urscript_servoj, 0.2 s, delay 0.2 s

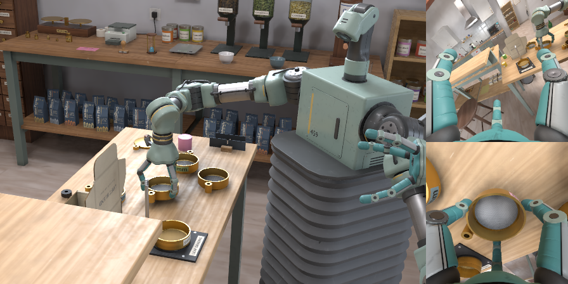R joints 72 44 -70 102 -145 124 32, 498 -240 37, 0 0 -100, -94 35 0, 93, tips 0 -56 147, 47 27 146, -46 27 147. L joints 18 44 77 144 -101 120 -120, 269 338 345, 80 -60 -7, -60 -80 -4, 142, tips 0 82 147, 71 -41 147, -71 -41 147. Torso joints 351. Base. Camera 1004 1058 801, -42 -81 -40, -90 44 4
servoj([1.2496, 0.7613, -1.2194, 1.7760, -2.5277, 2.1612, 0.5632]) # right
rq_move(88) # right
set_thumb([0.000, -0.056, 0.147]) # right
set_index([0.047, 0.027, 0.146]) # right
set_middle([-0.046, 0.027, 0.147]) # right
servoj([0.3189, 0.7683, 1.3427, 2.5115, -1.7671, 2.0893, -2.0968]) # left
rq_move(0) # left
set_thumb([0.000, 0.082, 0.147]) # left
set_index([0.071, -0.041, 0.147]) # left
set_middle([-0.071, -0.041, 0.147]) # left
set_torso([0.351])
set_base([0.000, 0.000, 0.0000])

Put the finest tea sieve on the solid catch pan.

servoj([1.4567, 0.6231, -1.2471, 1.6920, -2.4795, 2.3209, 0.8564]) # right
rq_move(115) # right
set_thumb([0.000, -0.041, 0.146]) # right
set_index([0.026, 0.015, 0.143]) # right
set_middle([-0.027, 0.015, 0.144]) # right
servoj([0.3222, 0.7724, 1.3408, 2.5101, -1.7668, 2.0886, -2.0930]) # left
set_torso([0.350])
set_base([0.000, 0.000, -0.0001])
